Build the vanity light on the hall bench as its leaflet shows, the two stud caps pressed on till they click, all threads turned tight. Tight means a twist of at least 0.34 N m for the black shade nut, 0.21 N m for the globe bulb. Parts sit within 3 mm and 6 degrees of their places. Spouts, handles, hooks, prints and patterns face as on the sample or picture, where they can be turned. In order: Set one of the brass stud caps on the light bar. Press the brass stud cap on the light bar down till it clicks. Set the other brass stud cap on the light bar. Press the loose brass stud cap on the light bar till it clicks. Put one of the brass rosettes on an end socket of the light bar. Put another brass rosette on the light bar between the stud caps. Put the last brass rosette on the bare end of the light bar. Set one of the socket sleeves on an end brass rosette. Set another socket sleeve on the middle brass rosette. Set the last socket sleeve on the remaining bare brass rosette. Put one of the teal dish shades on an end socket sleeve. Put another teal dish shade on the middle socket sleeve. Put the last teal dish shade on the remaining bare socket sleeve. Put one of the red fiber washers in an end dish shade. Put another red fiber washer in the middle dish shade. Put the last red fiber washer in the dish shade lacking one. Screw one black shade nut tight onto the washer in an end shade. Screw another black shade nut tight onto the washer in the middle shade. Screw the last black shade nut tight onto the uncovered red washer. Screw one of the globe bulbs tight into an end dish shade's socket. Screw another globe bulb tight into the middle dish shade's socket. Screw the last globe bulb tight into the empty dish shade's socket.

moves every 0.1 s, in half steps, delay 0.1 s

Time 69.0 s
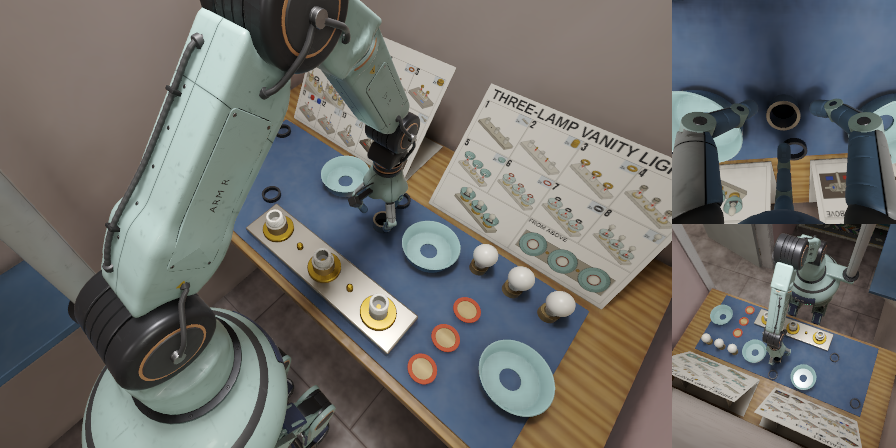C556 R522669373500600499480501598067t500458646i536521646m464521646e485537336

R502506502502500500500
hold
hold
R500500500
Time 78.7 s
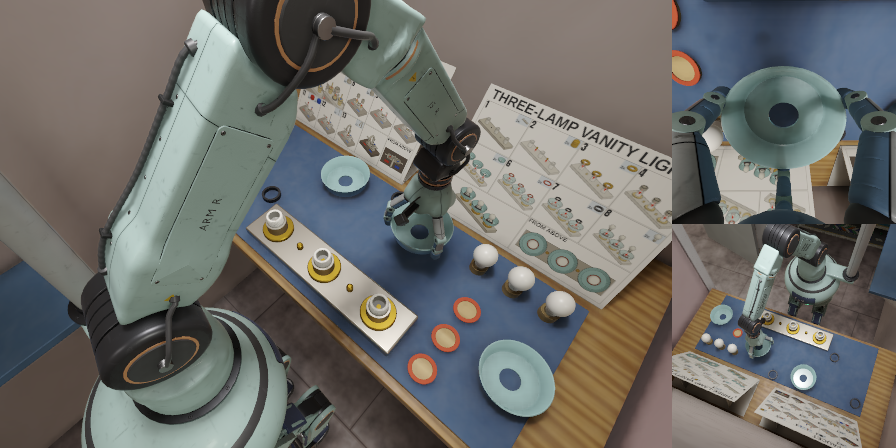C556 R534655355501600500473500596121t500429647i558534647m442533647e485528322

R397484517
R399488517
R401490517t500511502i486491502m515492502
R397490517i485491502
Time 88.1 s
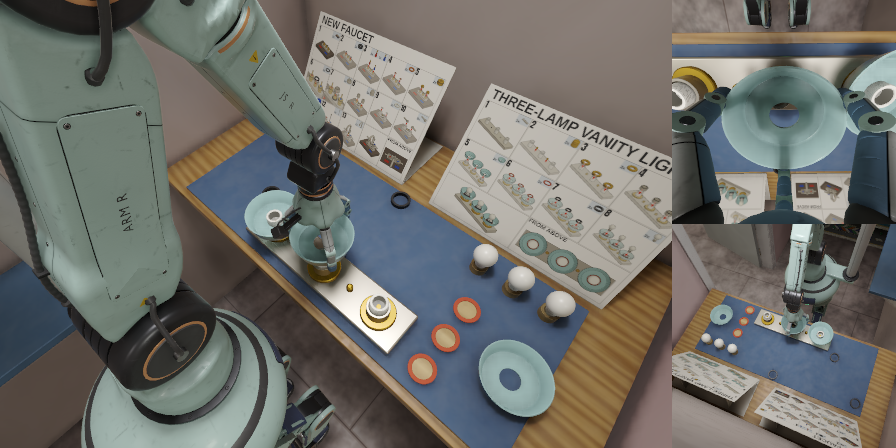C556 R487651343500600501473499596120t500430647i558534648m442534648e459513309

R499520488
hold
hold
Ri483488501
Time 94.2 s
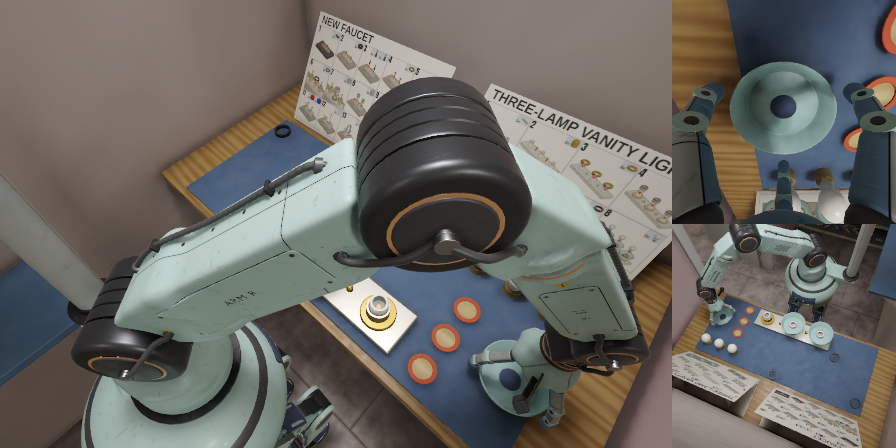C556 R574673282500600500472500596128t500427647i562536647m437536647e515548289

R500520498t500497500i500500499
Rt500497501i497498501m503498501
Rt500501501i492495502m507496502
Rt500508502i487492503m511494503
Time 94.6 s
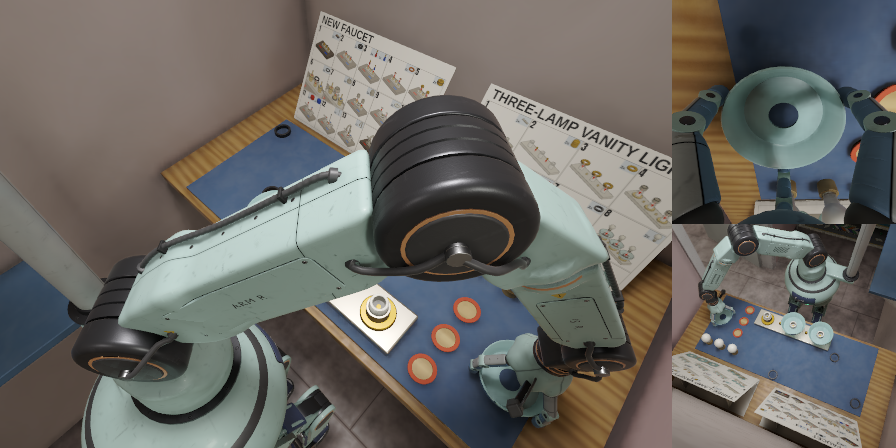C556 R574676282500600500472500596124t500427647i560534647m441534647e516549289

hold
Ri489494502
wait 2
R496484502t500512502i483491502m516491502
R488466507t500515502i480489501m520489501
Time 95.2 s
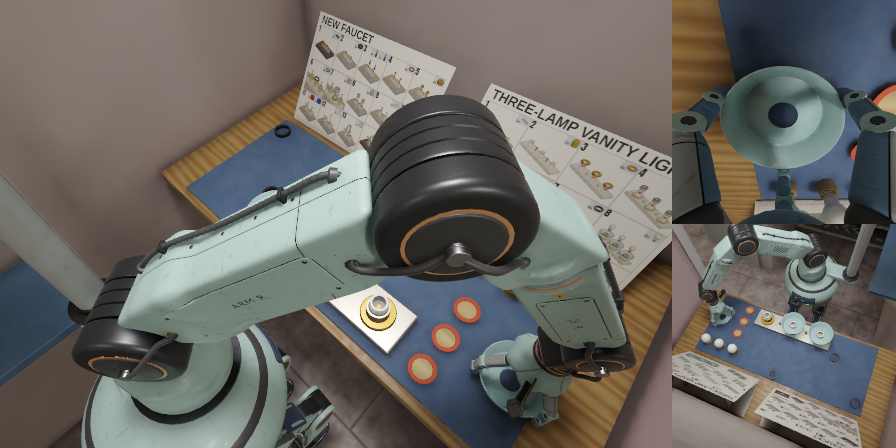C556 R574675282500600500472500596121t500428648i558533647m442533648e515548289

R465448520i479489501
R438440533i479488501
R422442542
R414450546i480488501
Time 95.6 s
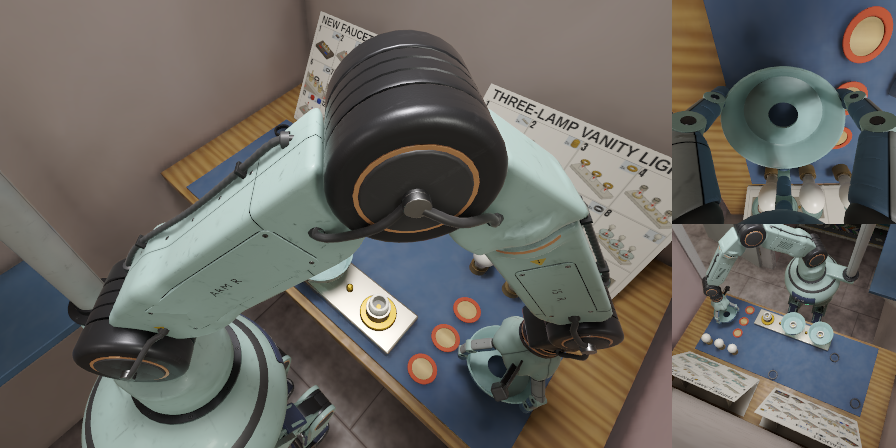C556 R563663288501600500473500596120t500429648i558533647m442533648e505535293

R409458547t500513502i481489501m518490501
R407460549
R407462549t500512502i482489501m517491501
R405464549t500511502i483490502m516491502
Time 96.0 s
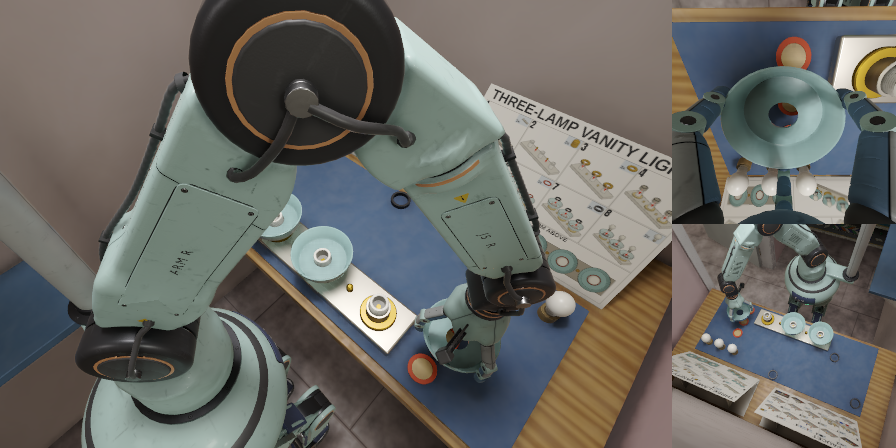C556 R543654299501600500473500596120t500429648i558533647m442533647e489523298

R405468551i484490502m515492502
R407472551t500510502i485491502
R407484549
R414498546
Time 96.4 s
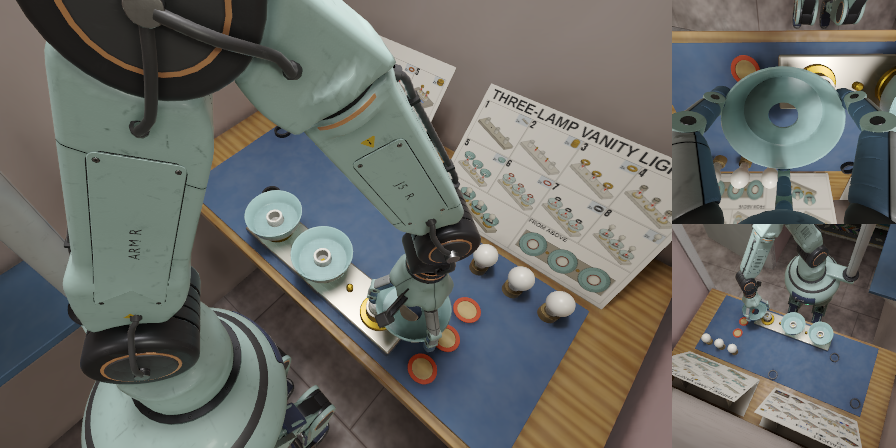C556 R523649310501600500473501596121t500429648i558534647m442533647e473515301

R440516531t500511502i484490502m516491502
R471526517
R492520506
hold
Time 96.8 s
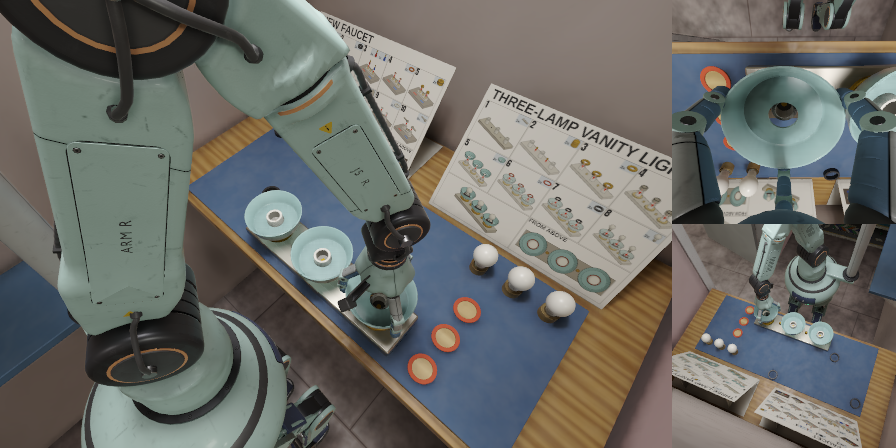C556 R514653314500600500472500596121t500429648i558533647m442533647e472515303

Rt500512502i483490501
R500500500
hold
hold
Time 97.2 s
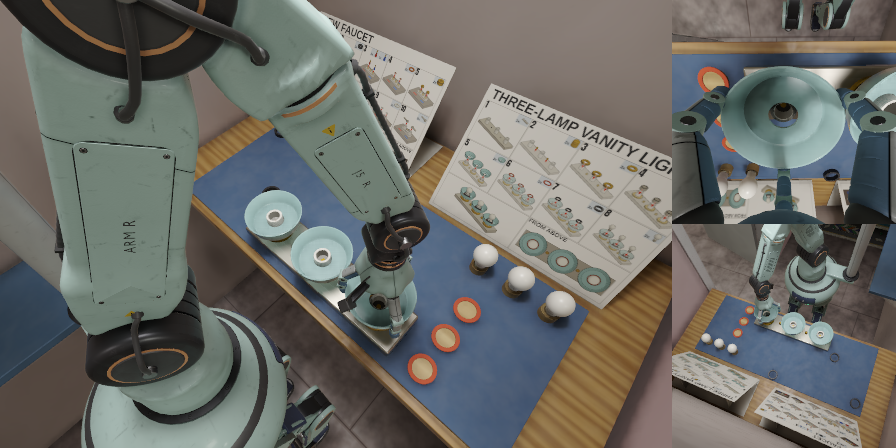C556 R514653314500600500472500596121t500429648i558533647m442533647e472516303

hold
hold
R500506500t500511502i485491502m515492502
R500512500
R500514502
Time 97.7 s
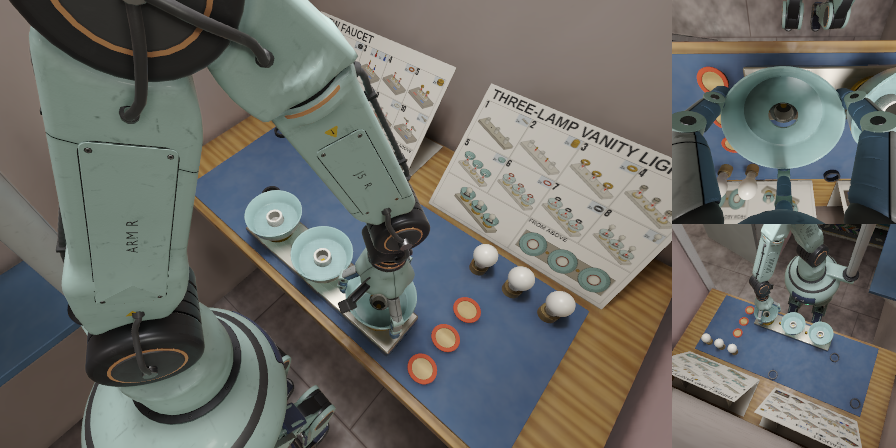C556 R514655314500600500472500596121t500429648i558533647m442533647e473516304

R500514500
R500520500i484490502
R500524500
R500518500
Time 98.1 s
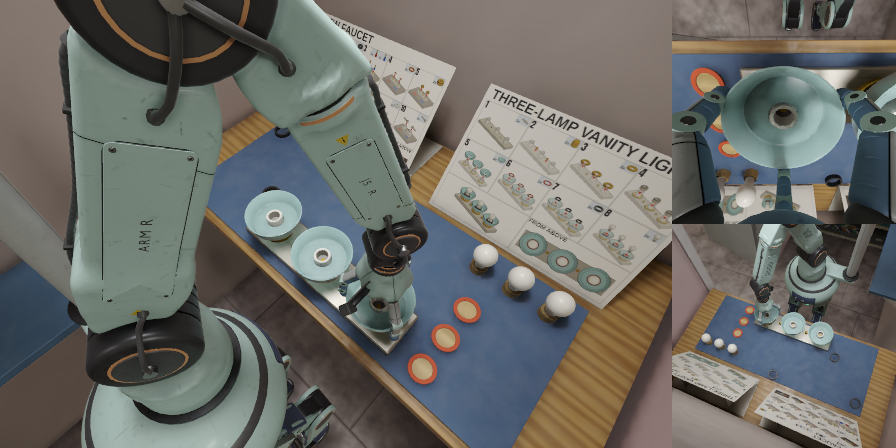C556 R514659314500600500472500596121t500429648i558533647m442533647e478518305

R500510500
hold
hold
R500500500
hold
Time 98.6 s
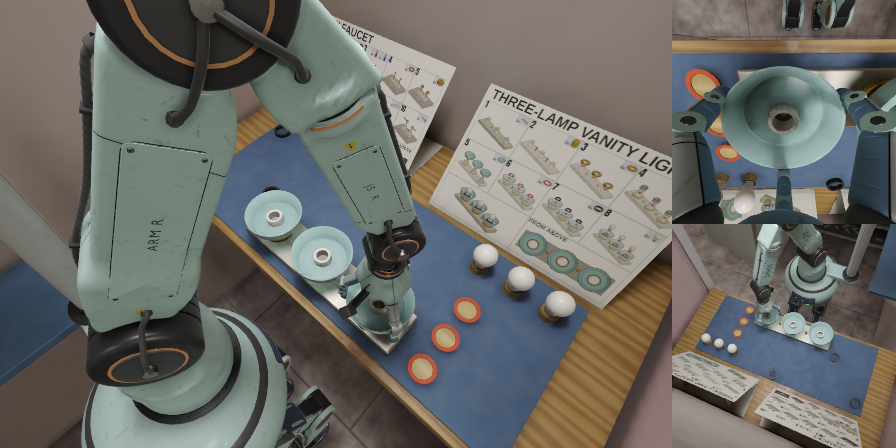C556 R514661314500600500472500596121t500429648i558533647m442533647e479519306

Rt500509502i487492502m512493502
Rt500503501i496497501m504498501
Rt500499500i501500500m499501500
Rt500497500i503502500m497502500
Rt500495500i504502500m496502500
Rt500495500i507504500m494504500
Rt500498500
Rt500500499m497502499
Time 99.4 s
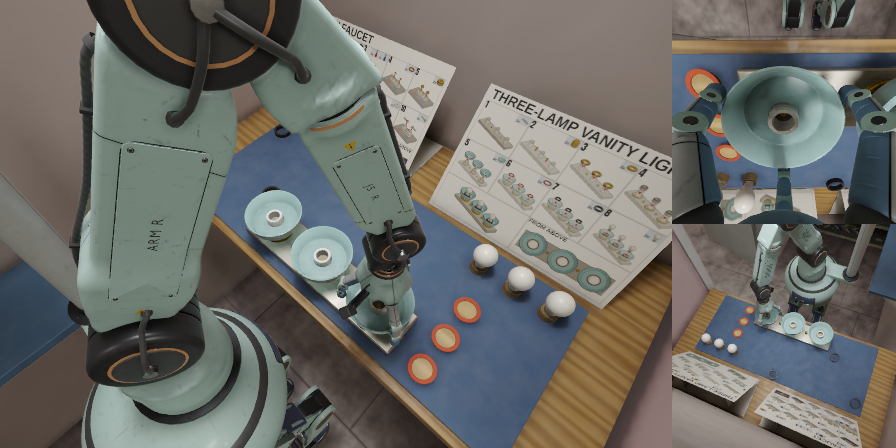C556 R514661314500600500472500596138t500422647i567538647m434538647e479519306

hold
R500494500
R500486500i499500500m499500500
R500480500
R498482500
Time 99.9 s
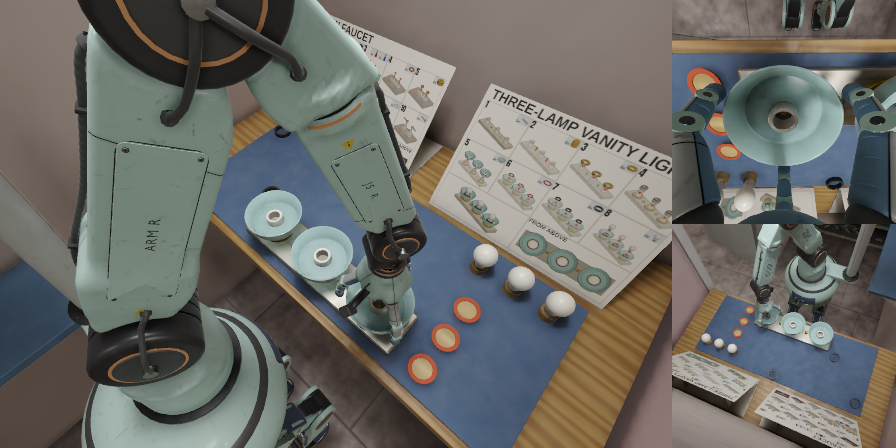C556 R515659314500600500472500596138t500423646i567539647m433539647e476518305

R500490500
hold
hold
hold
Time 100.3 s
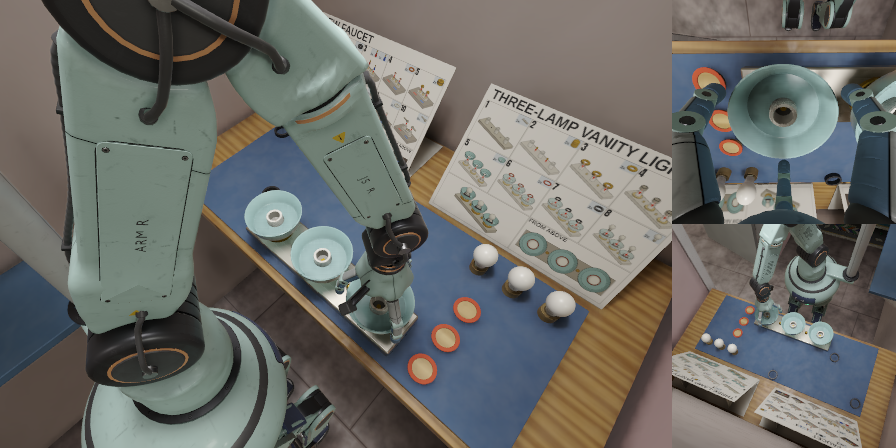C556 R514657314500600500472500596138t500422646i566539647m433539647e475517304

R500482498t500513500i491494500m510494500
R504466494500498500500
R517458477500492500500i491495500m509495500
R532460456500484500500t500505500i491495499m509495499
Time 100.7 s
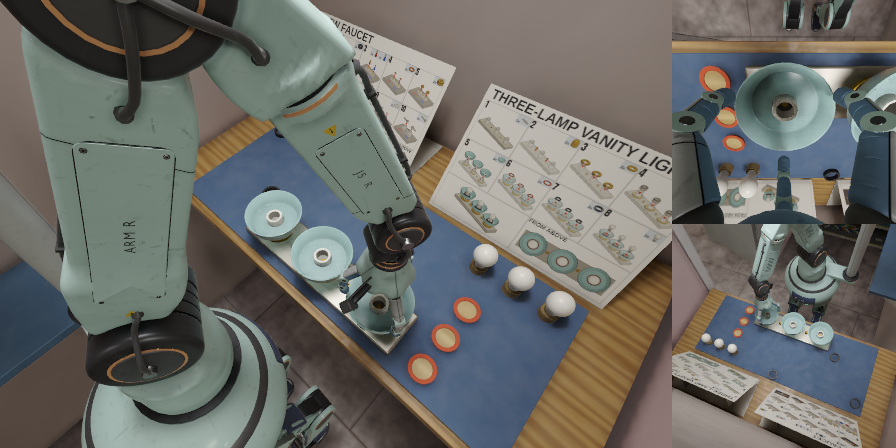C556 R516651312500600500470500595115t500435647i557533647m443533647e471515302

R543472442500476500500t500504500i491495499m510495499
R547486436500472500500t500504500i491495500m510494500
R550496432500470500500t500506500i490494500m511494500
R548504432500468500500t500508500i490494500m505497500
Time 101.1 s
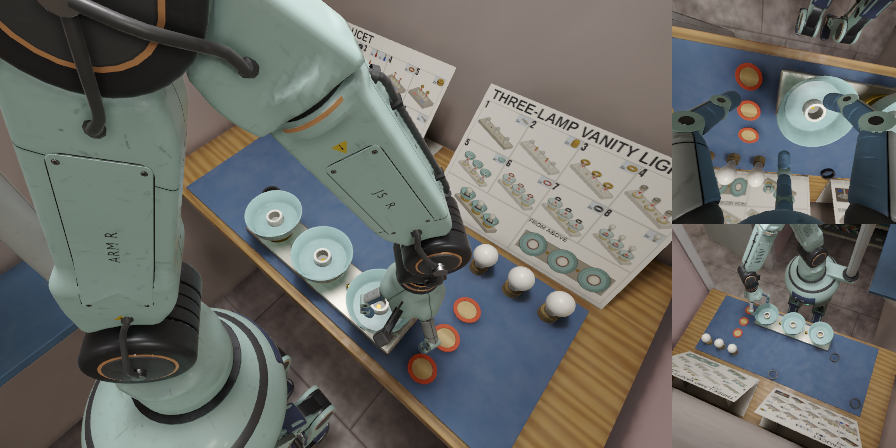C556 R526646298500600501452499588095t500440647i547527647m454527646e473515297

R543522438498468498500t500509500i496498500m504497500
R537538448498468498500t500509500i496498500m504498500
R524558467498468500500t500508500
R511574487500470500500t500499500i494497500m505497500
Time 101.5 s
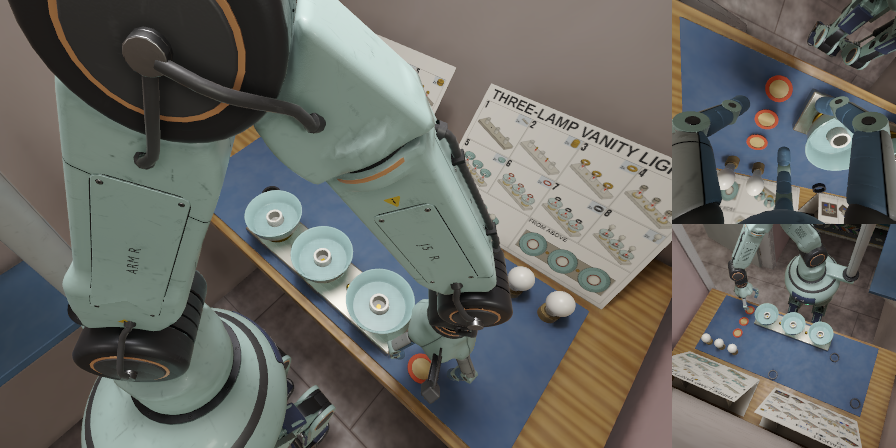C556 R533654287499600500432499574079t500451647i541523647m459524646e485520293

R502582498500474498500t500505499i489493498m512493498
R498580500500480498500t500503500i497498500m503498500
R498564500498490498500t500511499i493496499m508495499
R500546500t500501500i506504501m494503501
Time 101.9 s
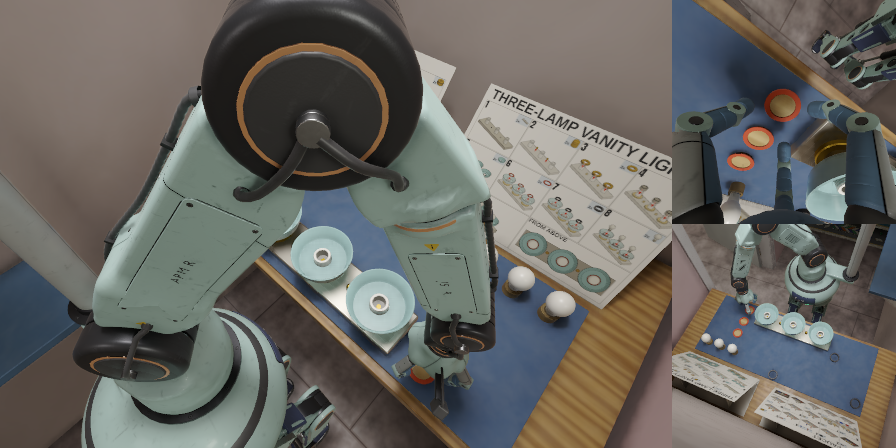C556 R534671287500600500422500563065t500456646i534519646m466519646e498529293

R500524502500500500500
Rm493504501
hold
hold
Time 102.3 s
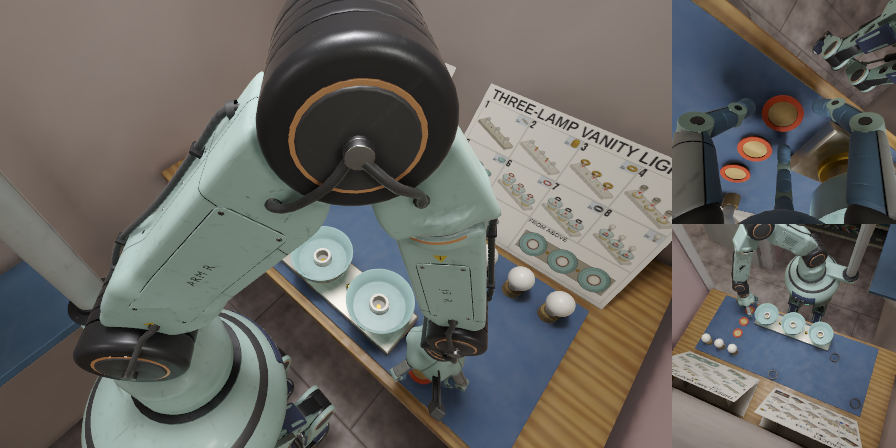C556 R534674287500600500422500563074t500455646i539523647m461522647e500531293

hold
R502514498t500506501i495497500m505497500
R502528498t500512501i490494500m511494500
R502526498t500505500i496497500m504498500
R500514500t500504499i494496499m507496499
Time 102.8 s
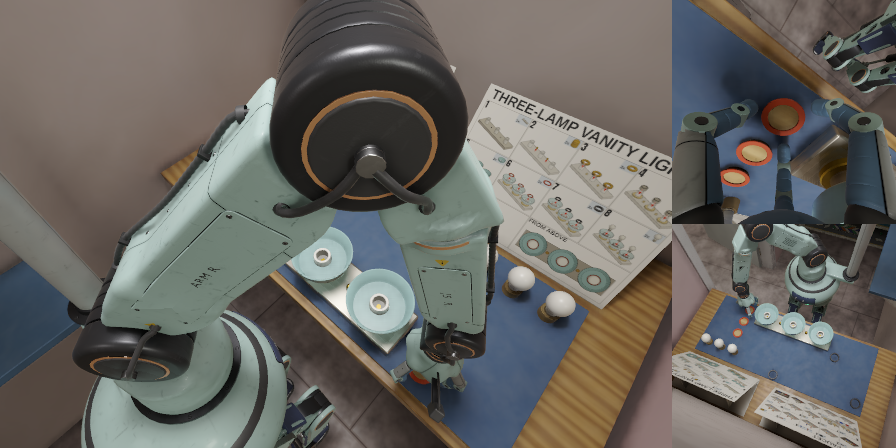C556 R534678287500600500422500563060t500463647i533519647m467519647e503534293

Rt500503500i496498500m504498500
Rt500505499i496498499m505497499
Rt500505499i495497499m505497499
Rt500506498i494496498m506496498
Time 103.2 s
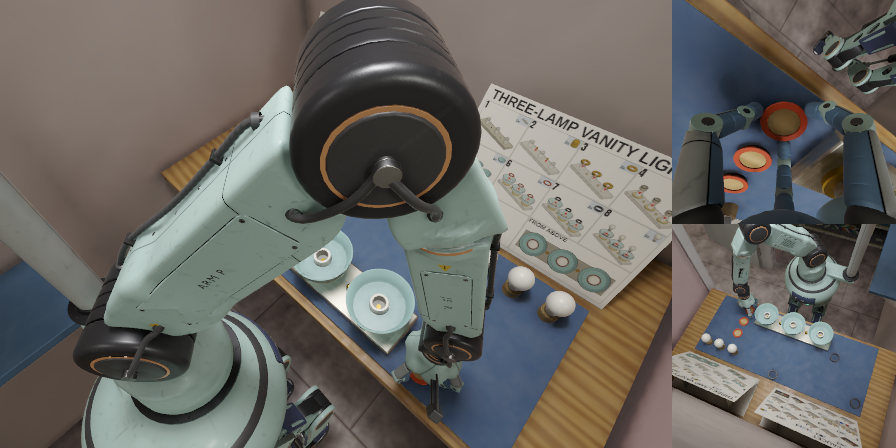C556 R534679287500600500422500563053t500466647i530518647m470517647e504535293

Rt500505499
hold
hold
R500482500t500508498i490495497m510494497
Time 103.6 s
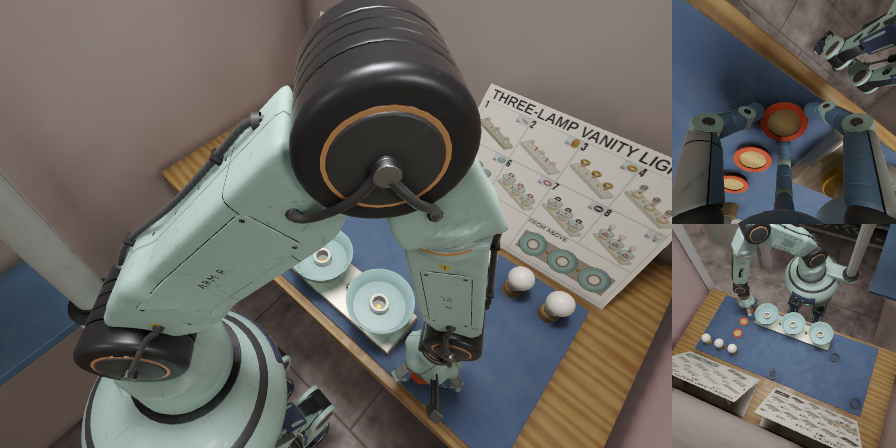C556 R534679287500600500422500563052t500466646i530517646m471517646e504535293

R502462500t500513496i484491494m516491494
R500438500t500514496
R498418500t500513496
R496406504t500512496i486492495m514491495
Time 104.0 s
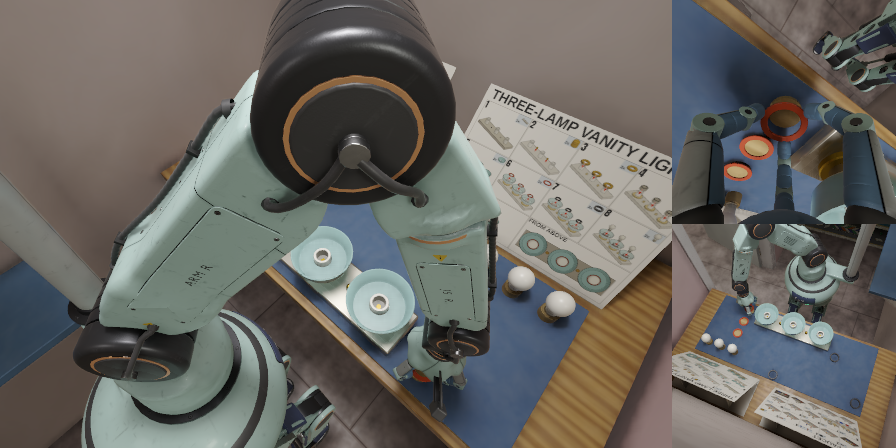C556 R534669287500600500422500563050t500467646i529517646m472517646e494526293

R491408512t500511497i487493496m513492496
R483418527t500510497m512492496
R472428545
R459450560i488494496
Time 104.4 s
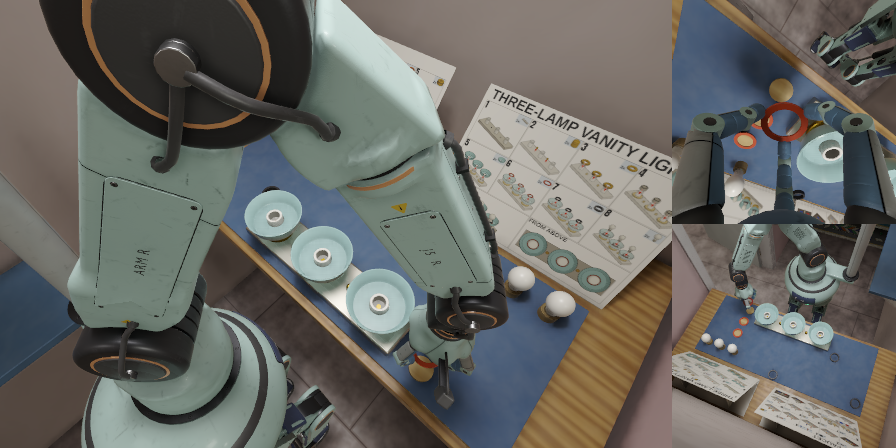C556 R531650291500600500422500563050t500467646i529517646m472517646e477516295

R450472568m512493496
R448494571
R448514571t500509497
R457542560
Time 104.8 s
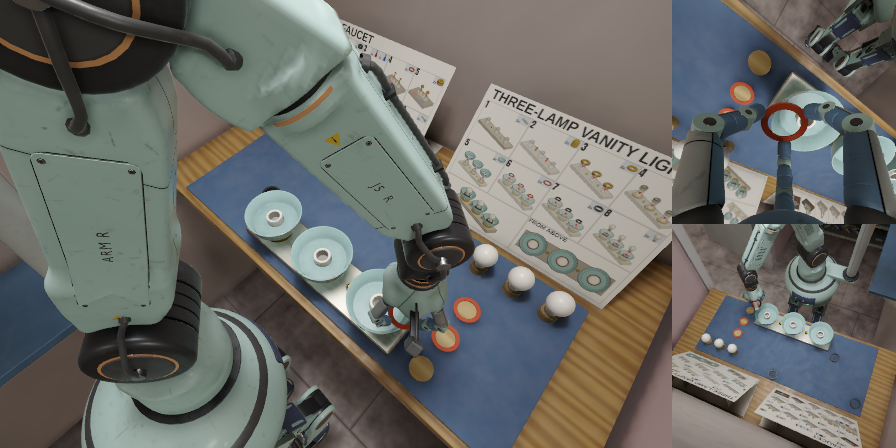C556 R520645306500600500422500563050t500467646i529517646m472517646e468513299

R468562544
R483560525
R493544510t500511497i487493496m513492496
R498524500
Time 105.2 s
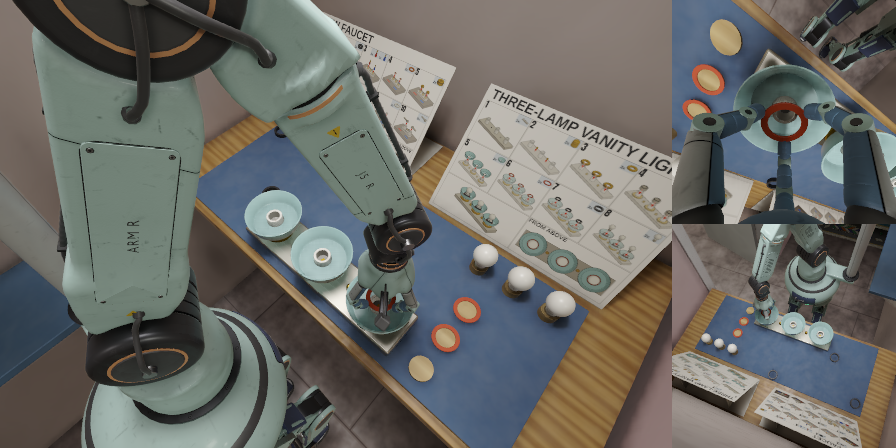C556 R515656314500600500422500563050t500467646i529517646m472517646e476517304

hold
hold
Rt500510497
hold
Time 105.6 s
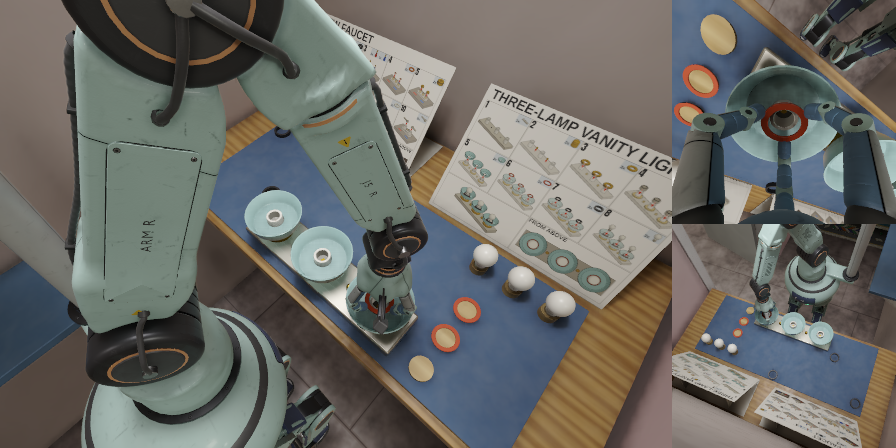C556 R515658314500600500422500563050t500468646i529517646m471517646e477518305

hold
R500506500i488493497m512493496
R502512500
R502516500t500509497
R500514500i488494496
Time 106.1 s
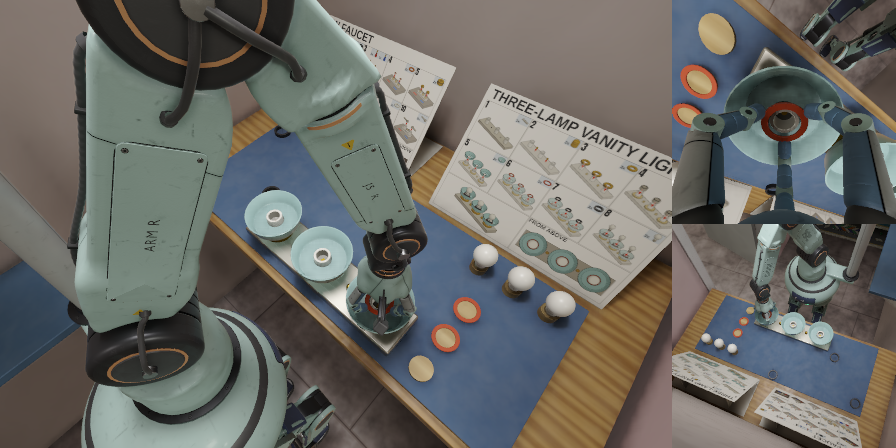C556 R515660314500600500422500563050t500468646i529517646m472517646e479519305

R498512500t500509498m511493497
R500510500
hold
Rt500508498i490495497m510493497
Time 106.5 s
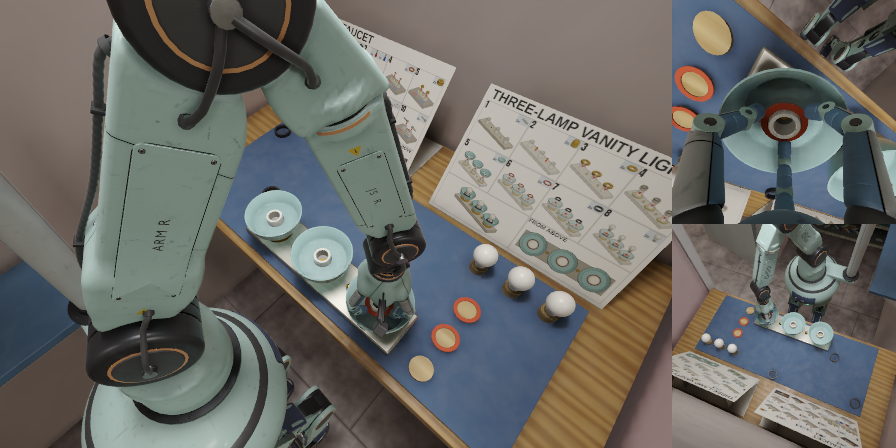C556 R515663314500600500422500563050t500467646i529517646m471517646e481520306

Rt500507498i491495498m509494497
Rt500506498i492496498m508495497
Rt500505498i494497498m506497498
Rt500502500i498499500m502499500
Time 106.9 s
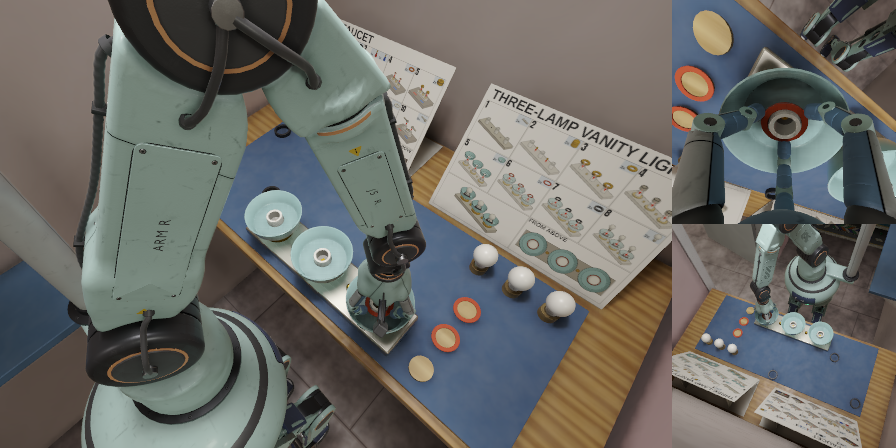C556 R515662314500600500422500563051t500467646i529518646m471517646e481520306

R500498500t500499500i501500500m499500500
Rt500497500i502501500m497501500
R500494500t500495500i504502500m496502500
R500480500t500487500i510506500m490506500
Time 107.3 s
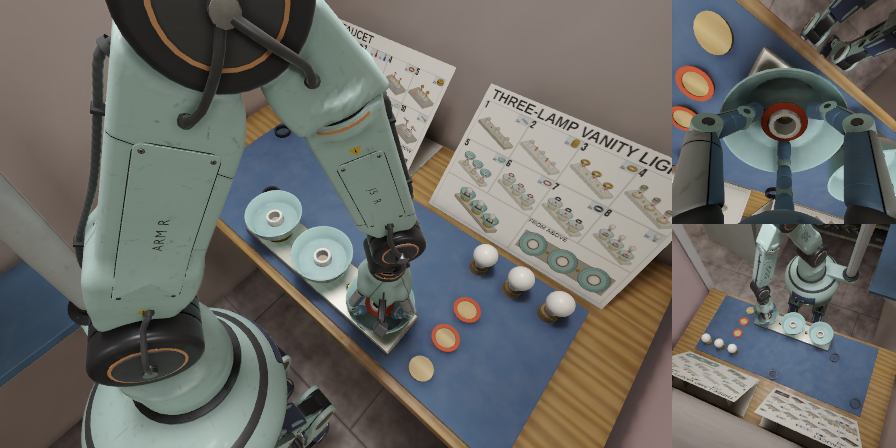C556 R515662314500600500422500563057t500464647i531519647m468519647e480520306

R502462500t500490500i508504500m492504500
R510436497t500494500
R524418491
R549422481500498500500
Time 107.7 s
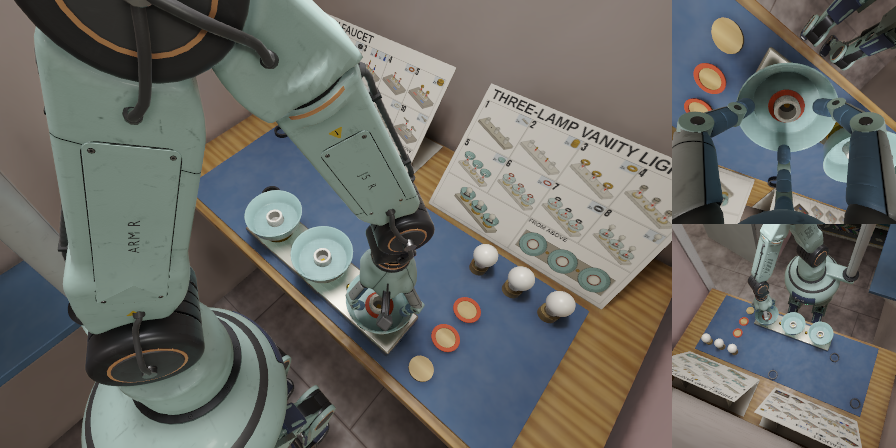C556 R517649313500600500422500563075t500454647i539523647m461522647e470514302

R573436474
R590462469
R594488467
R586526468
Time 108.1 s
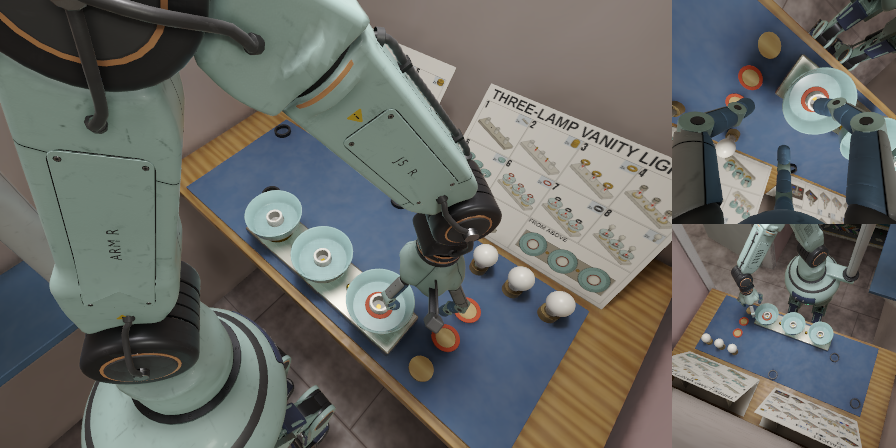C556 R535640307500600500422499562075t500454647i539523647m460523647e474516299

R571560474
R549584483
R531598490
R516602495
